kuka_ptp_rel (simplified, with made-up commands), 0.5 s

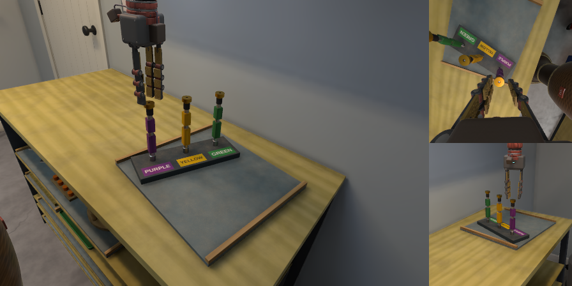R joints 12 7 33 95 0 45 72, 547 -112 240, 0 0 -100, -99 -10 0, 39. Torso joints 322. Base. Camera 107 -547 496, 74 40 -54, 51 -85 8

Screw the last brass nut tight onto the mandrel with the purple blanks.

PTP_REL {A1 3.87, A2 -4.74, A3 0.44, A4 4.57, A5 0.24, A6 -0.55, A7 -38.14}
GRIP(70.3)
